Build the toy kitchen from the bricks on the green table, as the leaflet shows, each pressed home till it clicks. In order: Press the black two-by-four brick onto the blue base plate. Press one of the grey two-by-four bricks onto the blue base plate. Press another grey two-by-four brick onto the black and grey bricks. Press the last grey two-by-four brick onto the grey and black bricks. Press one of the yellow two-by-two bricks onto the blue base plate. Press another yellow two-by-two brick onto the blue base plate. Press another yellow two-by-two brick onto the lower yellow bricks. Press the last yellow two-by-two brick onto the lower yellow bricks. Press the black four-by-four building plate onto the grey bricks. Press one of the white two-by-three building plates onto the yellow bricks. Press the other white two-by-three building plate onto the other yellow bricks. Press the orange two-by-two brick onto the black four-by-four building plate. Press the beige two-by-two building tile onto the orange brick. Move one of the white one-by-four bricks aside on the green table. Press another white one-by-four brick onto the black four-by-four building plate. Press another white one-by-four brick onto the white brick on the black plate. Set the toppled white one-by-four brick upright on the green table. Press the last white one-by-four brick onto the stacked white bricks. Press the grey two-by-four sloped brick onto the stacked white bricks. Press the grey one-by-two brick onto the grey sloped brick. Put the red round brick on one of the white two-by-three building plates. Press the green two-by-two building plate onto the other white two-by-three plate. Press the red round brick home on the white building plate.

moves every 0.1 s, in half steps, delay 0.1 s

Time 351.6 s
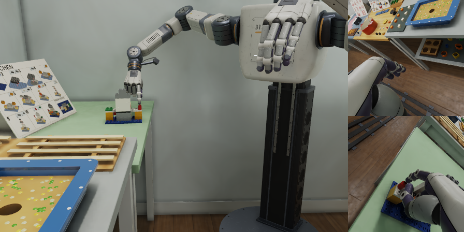C515 R462576602500600500501500400000t533578594i530612619m505541564r490537559l478538554e521484654 L557516410500600500563500578096t515512623i521394624m504394625r487393622l472396602e641514423

R498444502
R491420513i500500501
R485404523
R476404537
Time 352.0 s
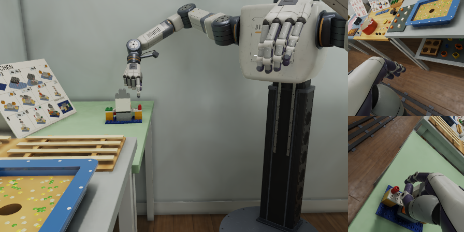C515 R461563603500600500501500400000t533578594i529610621m505541564r490537559l478538554e526480655 L557516410500600500563500578096t515512623i521394624m504394625r487393622l472396602e641514423

R471416542
R471436542e500486496
R476456535
R487478519
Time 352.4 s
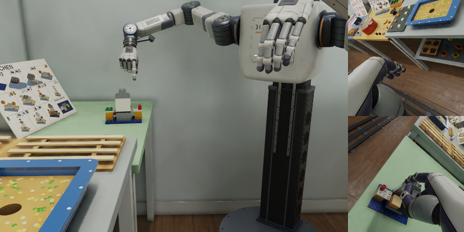C515 R455547612500600500501500400000t533578594i529610621m505541564r490537559l478538554e527478655 L557516410500600500563500578096t515512623i521394624m504394625r487393622l472396602e641514423

R496492506500500500500
hold
hold
hold
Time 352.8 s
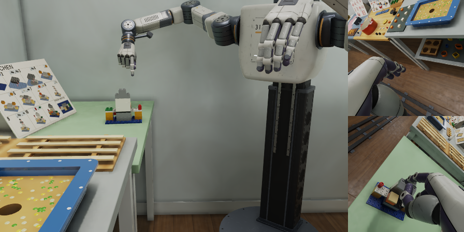C515 R455546613500600500501500400000t533578594i529610621m505541564r490537559l478538554e527478655 L557516410500600500563500578096t515512623i521394624m504394625r487393622l472396602e641514423

Rt500498502i499500500
Rt499485515i497499501m500498512r500498504l501499501
Rt494456530i495497502m500510540r500497524l502494512
Rt487430529i494496503m499541557r498526557l500506540
Rt487432515i495496502m499564546r497559557l495541552
Rt488451500i497498501m499555521r498570534l493566535
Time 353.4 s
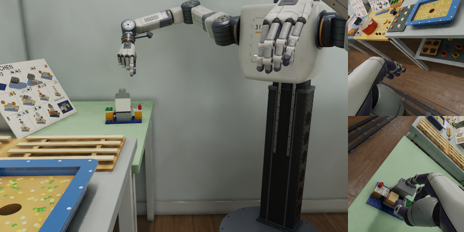C515 R455546613500600500501500400045t525525627i523607623m505562616r489544604l477534583e527478655 L557516410500600500563500578096t515512623i521394624m504394625r487393622l472396602e641514423

Rt493475495l495559508
Rm500511499r500519498l497528495
Rm500504499r500506499l500509496
Rl500505497
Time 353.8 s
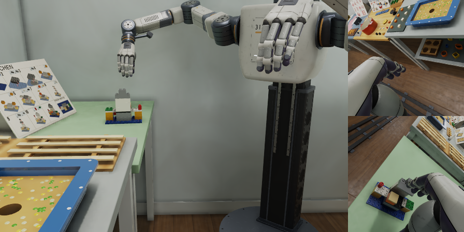C515 R455546613500600500501500400096t515489623i521606624m504605626r488605622l473600605e527478655 L557516410500600500563500578096t515512623i521394624m504394625r487393622l472396602e641514423

Rt500499500l500504498
Rl500502499
hold
Rl500501500
hold
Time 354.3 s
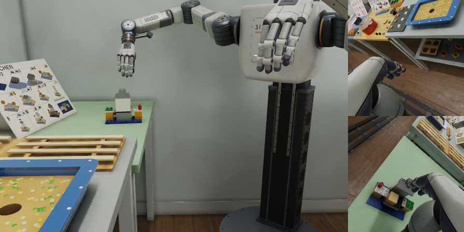C515 R455546613500600500501500400096t515488623i521606624m504606625r488607622l472604602e527478655 L557516410500600500563500578096t515512623i521394624m504394625r487393622l472396602e641514423

hold
hold
hold
hold
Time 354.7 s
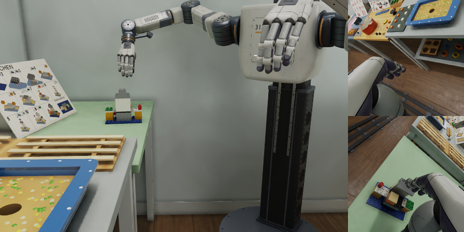C515 R455546613500600500501500400096t515488623i521606624m504606625r488607622l473603603e527478655 L557516410500600500563500578096t515512623i521394624m504394625r487393622l472396602e641514423

hold
hold
hold
hold
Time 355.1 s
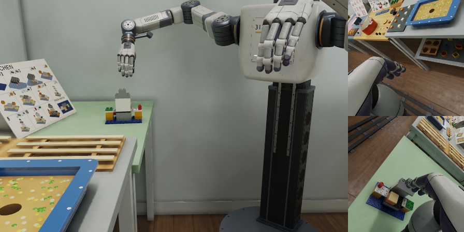C515 R455546613500600500501500400096t515488623i521606624m504606625r488607622l473603603e527478655 L557516410500600500563500578096t515512623i521394624m504394625r487393622l472396602e641514423

done
